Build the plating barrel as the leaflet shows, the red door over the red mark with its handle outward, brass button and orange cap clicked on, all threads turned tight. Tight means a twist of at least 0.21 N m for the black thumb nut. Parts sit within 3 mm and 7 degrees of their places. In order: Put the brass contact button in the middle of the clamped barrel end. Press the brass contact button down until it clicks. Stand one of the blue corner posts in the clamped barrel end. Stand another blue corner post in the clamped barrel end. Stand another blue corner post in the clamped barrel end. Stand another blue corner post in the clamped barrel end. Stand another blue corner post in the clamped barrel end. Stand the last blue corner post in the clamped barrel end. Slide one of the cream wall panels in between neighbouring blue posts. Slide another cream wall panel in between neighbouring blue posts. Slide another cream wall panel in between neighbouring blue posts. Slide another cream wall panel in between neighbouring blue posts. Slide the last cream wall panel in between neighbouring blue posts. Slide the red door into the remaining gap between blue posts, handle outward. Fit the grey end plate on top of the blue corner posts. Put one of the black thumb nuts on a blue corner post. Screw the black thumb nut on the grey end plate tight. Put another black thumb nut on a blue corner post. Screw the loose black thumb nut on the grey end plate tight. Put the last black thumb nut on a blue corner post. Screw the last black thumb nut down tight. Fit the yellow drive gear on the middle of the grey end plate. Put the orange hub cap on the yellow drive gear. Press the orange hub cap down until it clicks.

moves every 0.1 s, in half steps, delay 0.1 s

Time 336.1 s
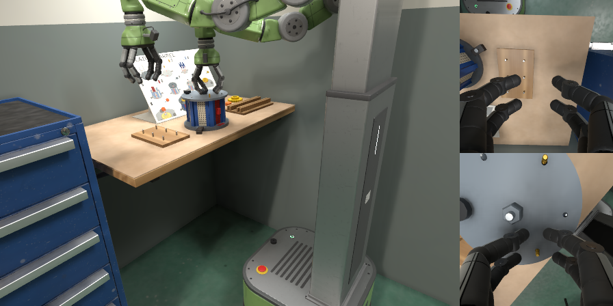C523 R476560536501600500600499504017t518484647i518516647m482529646r482471646e553508538 L430539489500600501437501422039t518527646i518472646m482472647r482528647e502496467

R487498493500378503500
R488498489500378500500
R492500486500376500500
R493500485500376500500
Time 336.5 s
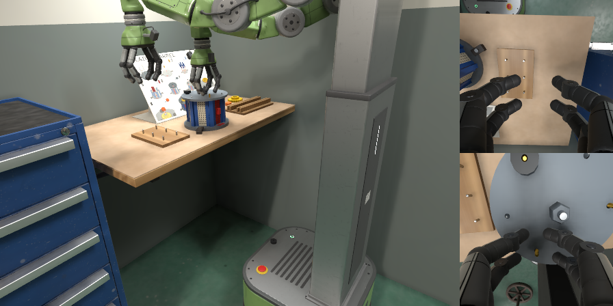C523 R473559534501600500560500580017t518484647i518516647m482529646r482471646e550504537 L430539489500600501437501422039t518527646i518472646m482472647r482528647e502496467

R499502483498376501500
R502502483498380501500
R504504486498402501500
R506502488500428500500
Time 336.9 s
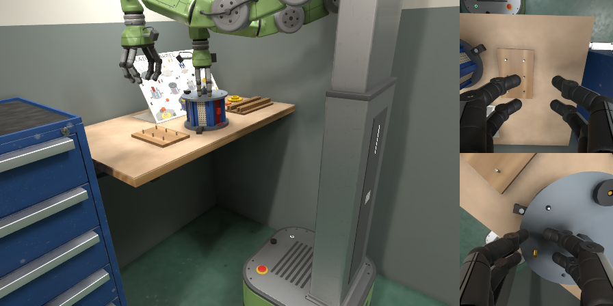C523 R472560531500600500479500598017t518484647i518516647m482529646r482471646e549501536 L430539489500600501437501422039t518527646i518472646m482472647r482528647e502496467

R506502495501460502500
Re500472500
R503500500
hold
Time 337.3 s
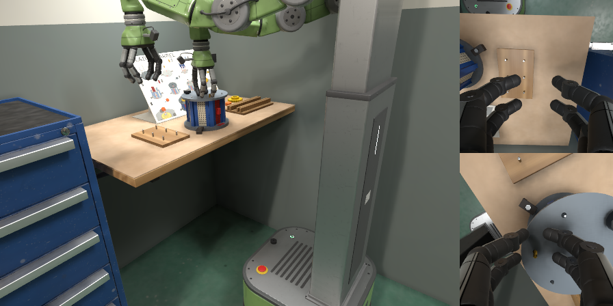C523 R473561530500600500455500589017t518484647i518516647m482529646r482471646e550500535 L430539489500600501437501422039t518527646i518472646m482472647r482528647e502496467

Rm500492500r500508500e496486501
Rm500494502r500506502
Rm500494502r500506502e496484501
Rm500493501r500507501e496486501
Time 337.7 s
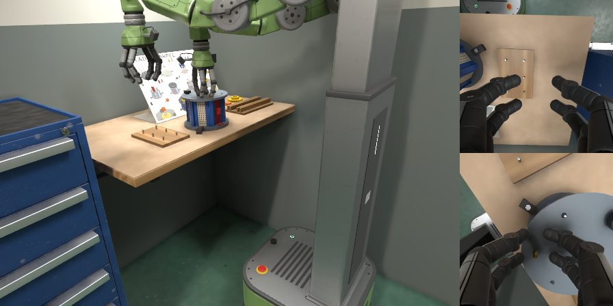C523 R473561530500600500455500590017t518484647i518516647m482525647r482476647e550498535 L430539489500600501437501422039t518527646i518472646m482472647r482528647e502496467

Rm500491499r500509499e496486501
Rm500490499r500510499e496488501
Rm500491499r500508499e496488501
Re496488501
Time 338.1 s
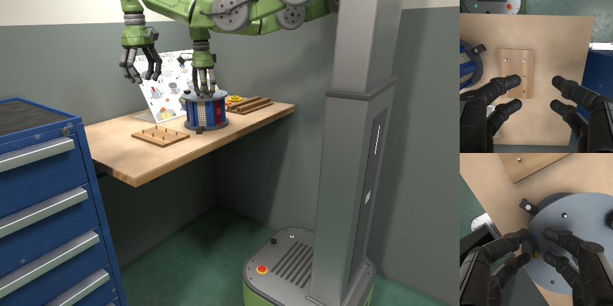C523 R473561530500600500456500590017t518484647i518516647m482515647r482485647e550498535 L430539489500600501437501422039t518527646i518472646m482472647r482528647e502496467

Re496488501
Re496488501
Re496488501
Re496488501
Re496488501
R503498500500504500500
R501498504500524500500e497492503 Le498502501
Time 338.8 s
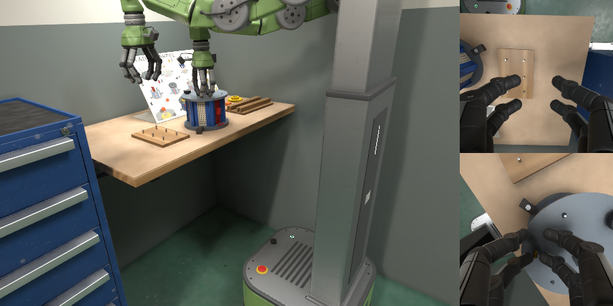C523 R473561530500600500456500590017t518484647i518516647m482511647r482488647e550498535 L430539489500600501437501422039t518527646i518472646m482472647r482528647e502496467

R499498508500550500500
R500498513500584500500
R504500517500608500500
R505498519500620500500
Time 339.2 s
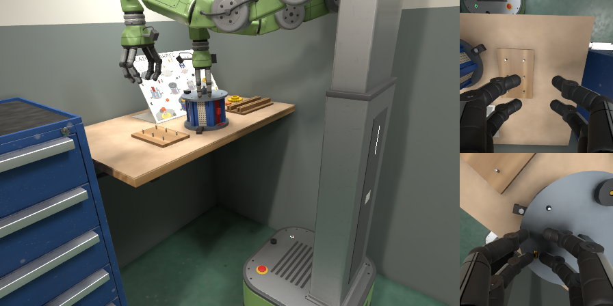C523 R472561531500600500498500600017t518484647i518516647m482511647r482488647e549498536 L430539489500600501437501422039t518527646i518472646m482472647r482528647e502496467

R509500518500624500500
R513500516501624502500
R516500513501624502500
R519498508500624500500
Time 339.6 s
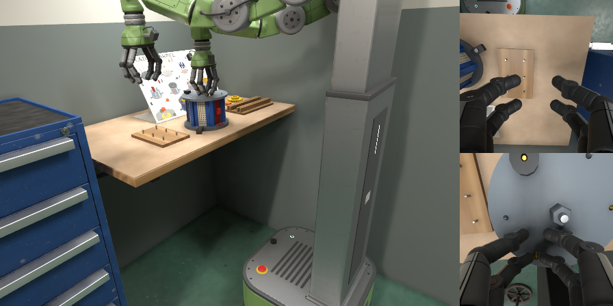C523 R474561535500600500576500565017t518484647i518516647m482511647r482488647e550502537 L430539489500600501437501422039t518527646i518472646m482472647r482528647e502496467

R521498507500624500500
R522500502500624500500
R522500498500624500500
R521500494500622500500m500500499
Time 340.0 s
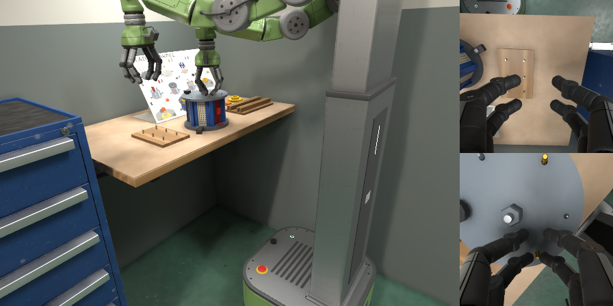C523 R478561536500600500598500482017t518484647i518516647m482511647r482488647e554506538 L430539489500600501437501422039t518527646i518472646m482472647r482528647e502496467

R517500489500622500500
R514500486500624500500
R510498484499624498500m500500499
R507498484499624498500
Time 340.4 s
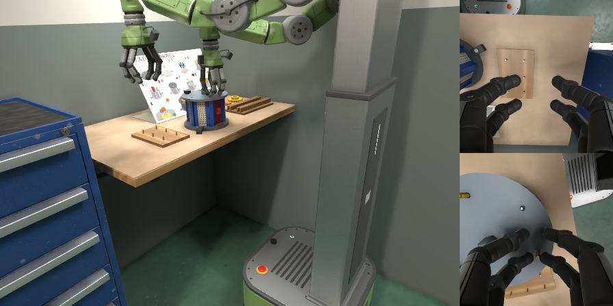C523 R480561534500600500548500413017t518484647i518516647m482512646r482488647e557510537 L430539489500600501437501422039t518527646i518472646m482472647r482528647e502496467

R503498482500624500500m500499500
R502500483500624500500
R499500483500624500500m500500501
R495500484500624500500
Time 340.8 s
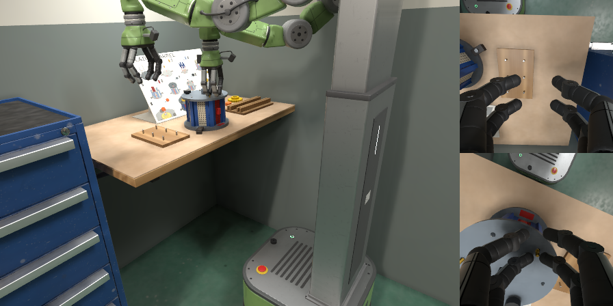C523 R481561530500600500463500407017t518484647i518516647m482511646r482488647e556513536 L430539489500600501437501422039t518527646i518472646m482472647r482528647e502496467

R489498486500624500500
R485498491500624500500
R485498494498624501500
R485500497498624501500
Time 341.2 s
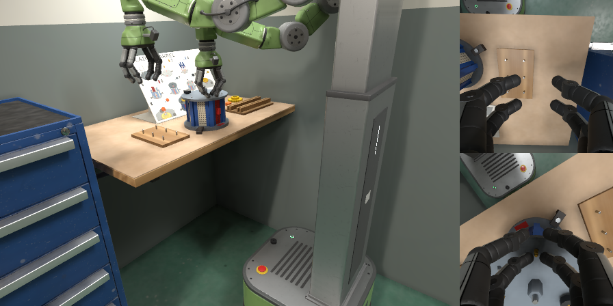C523 R478561527501600500405501470017t518484647i518516647m482512647r482488647e553515535 L430539489500600501437501422039t518527646i518472646m482472647r482528647e502496467

R486498501500620500500
R488498504500600500500
R493498503501572502500r500501499
R497498503501540502500r500502499
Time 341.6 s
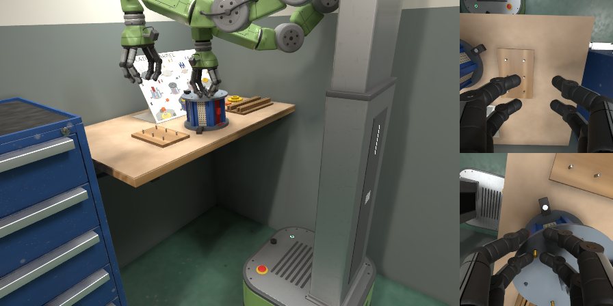C523 R475561528501600500411501545017t518484647i518516647m482512647r482488647e549516535 L430539489500600501437501422039t518527646i518472646m482472647r482528647e502496467

hold
Rr500503499
hold
Rm500507500r500493500
Rm500507499r500494499
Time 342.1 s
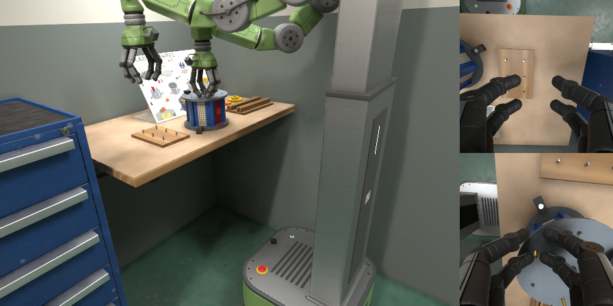C523 R474561528500600500417500555017t518484647i518516647m482512647r482489646e549517535 L430539489500600501437501422039t518527646i518472646m482472647r482528647e502496467

Rm500507499r500494499
Rm500508500r500493500
Rm500510501r500491501
Rm500510501r500490501
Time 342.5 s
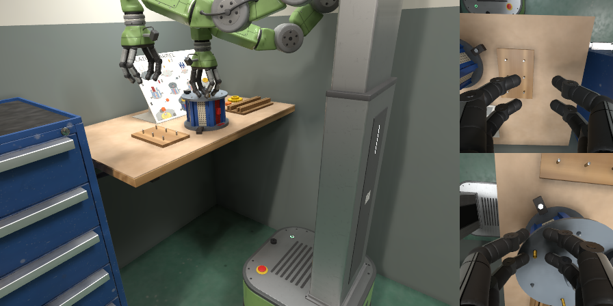C523 R474561528500600500417500555017t518484647i518516647m482520646r482481646e549516535 L430539489500600501437501422039t518527646i518472646m482472647r482528647e502496467

Rr500491500
Rm500504500r500494500
hold
hold
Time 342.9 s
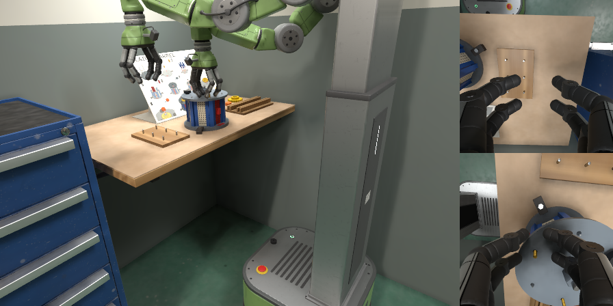C523 R474561528500600500416500555017t518484647i518516647m482529647r482471646e549516535 L430539489500600501437501422039t518527646i518472646m482472647r482528647e502496467

R507494499500476500500
R510490497500446500500
R516492497500414500500
R519496498500392500500
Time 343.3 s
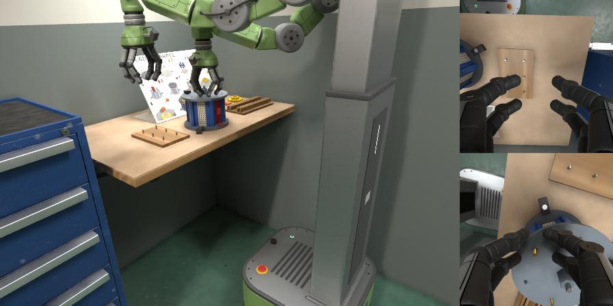C523 R475560527500600500405500533017t518484647i518516647m482529647r482471646e549516535 L430539489500600501437501422039t518527646i518472646m482472647r482528647e502496467

R521498501500380500500
R521498504500376500500
R519498508499376498500
R517500512499376498500
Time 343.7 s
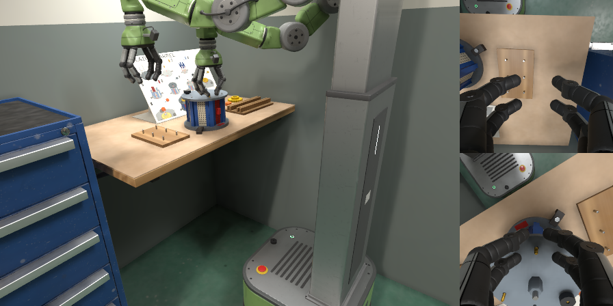C523 R479560528500600500414500450017t518484647i518516647m482529647r482471646e553516535 L430539489500600501437501422039t518527646i518472646m482472647r482528647e502496467

R513498516500376500500
R511500517500376500500
R507498518500376500500
R504500517500376500500
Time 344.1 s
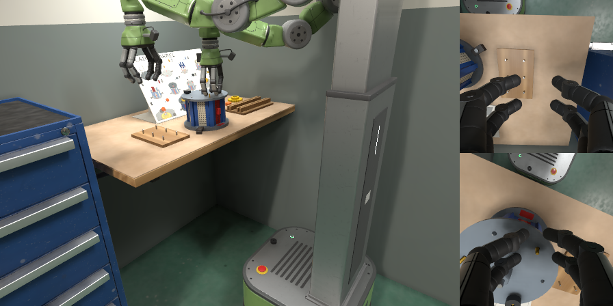C523 R481560531500600500484500401017t518484647i518516647m482529647r482471646e556514536 L430539489500600501437501422039t518527646i518472646m482472647r482528647e502496467

R499498518501376502500
R495498517500376500500
R491498515500376500500
R487500513500376500500
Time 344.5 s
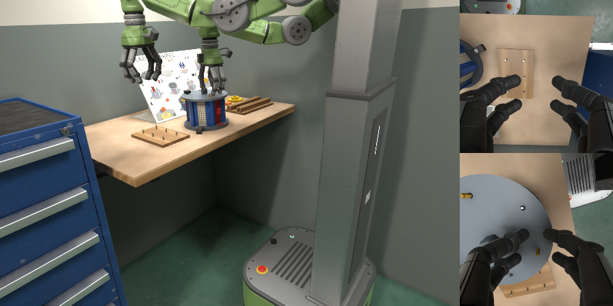C523 R480559534501600500566499425017t518484647i518516647m482529647r482471646e556511537 L430539489500600501437501422039t518527646i518472646m482472647r482528647e502496467

R486500508501376502500
R485498504498376501500
R486498501500376500500
R485498497500378500500
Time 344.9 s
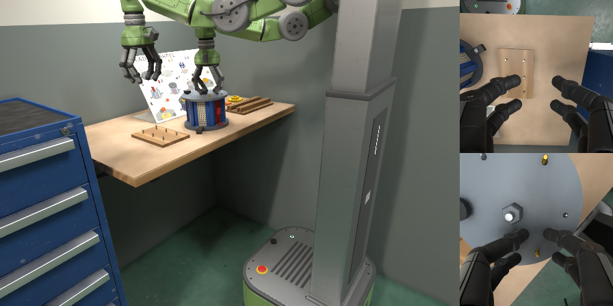C523 R476560536501600500600499504017t518484647i518516647m482529647r482471646e553507538 L430539489500600501437501422039t518527646i518472646m482472647r482528647e502496467

R485498491500378503500
R487498490498376501500
R492498486498376501500
R495500484500376500500
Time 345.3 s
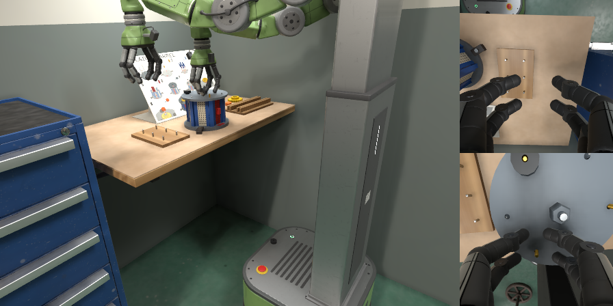C523 R473560534501600500560500580017t518484647i518516647m482529647r482471646e550503537 L430539489500600501437501422039t518527646i518472646m482472647r482528647e502496467

R499502483501376502500
R502502483498380501500
R506504485498402501500
R505504491500428500500
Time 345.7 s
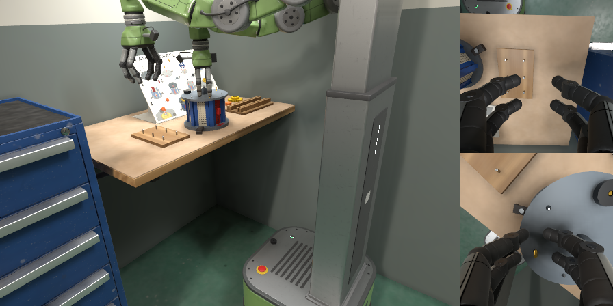C523 R472560531500600500478500598017t518484647i518516647m482529647r482471646e549500536 L430539489500600501437501422039t518527646i518472646m482472647r482528647e502496467

R503502495500460500500
hold
hold
hold
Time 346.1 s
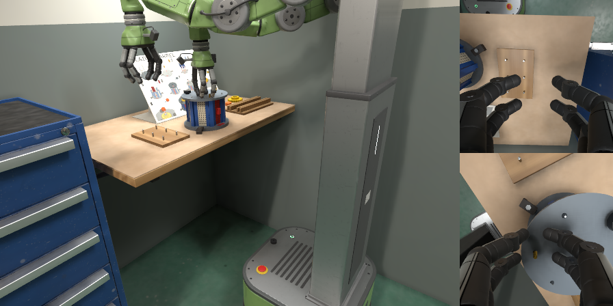C523 R472561530500600500455500589017t518484647i518516647m482529647r482471646e549499535 L430539489500600501437501422039t518527646i518472646m482472647r482528647e502496467

Rm500494502r500506502
hold
Rm500493501r500507501
Rm500490499r500509500
Rm500490499r500510499
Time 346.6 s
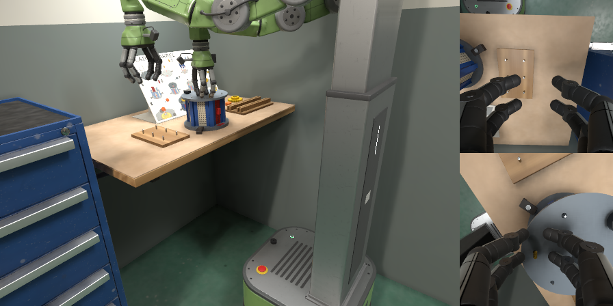C523 R473561530500600500455500589017t518484647i518516647m482523648r482477648e549499535 L430539489500600501437501422039t518527646i518472646m482472647r482528647e502496467

Rm500490499r500510499
Rm500493499r500508499
hold
hold
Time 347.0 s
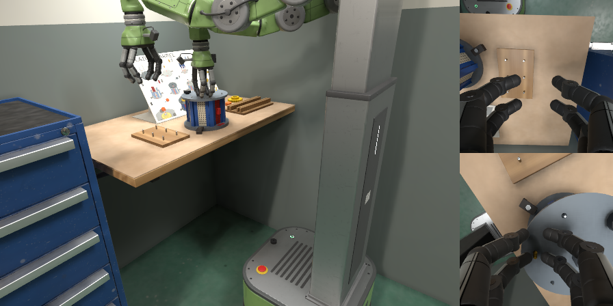C523 R472561530500600500455500590017t518484647i518516647m482513647r482487647e549499535 L430539489500600501437501422039t518527646i518472646m482472647r482528647e502496467

R503498503500524500500
R502498509500552500500r500502499
R501498514500586500500r500501499
R501500517500608500500
